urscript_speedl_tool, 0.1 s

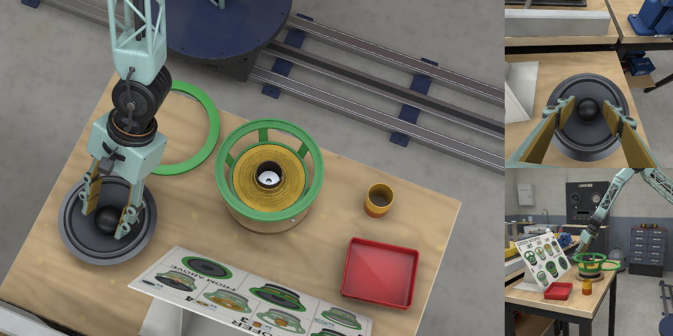R -298 1609 505, -30 86 -40, -80 0 60, 73. Camera 1661, 0 94 35, 100 0 0

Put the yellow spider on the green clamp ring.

speedl(in_tool([0.075, -0.012, -0.160, 0.00, 0.00, 0.00]), a=5)
rq_move(149)
